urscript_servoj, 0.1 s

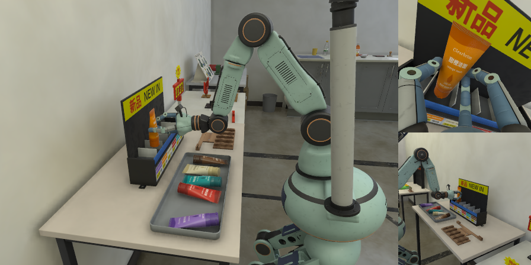R joints -3 22 134 -12 -71 95, 556 75 192, 97 24 -11, 23 -97 -4, 32, tips 0 -54 148, 7 7 147, -7 6 146. Torso joints 209. Base. Camera 29 900 567, 35 -85 -39, -93 -38 -1
servoj([-0.0442, 0.3908, 2.3395, -0.2080, -1.2323, 1.6542])
rq_move(197)
set_thumb([0.000, -0.054, 0.148])
set_index([0.007, 0.007, 0.147])
set_middle([-0.007, 0.006, 0.146])
set_torso([0.209])
set_base([0.000, 0.000, 0.0000])

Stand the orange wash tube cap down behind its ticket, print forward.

servoj([-0.0565, 0.4284, 2.3157, -0.1767, -1.2462, 1.6511])
rq_move(224)
set_thumb([0.000, -0.045, 0.148])
set_index([0.003, 0.000, 0.144])
set_middle([-0.005, 0.001, 0.144])
set_base([0.000, 0.000, -0.0002])
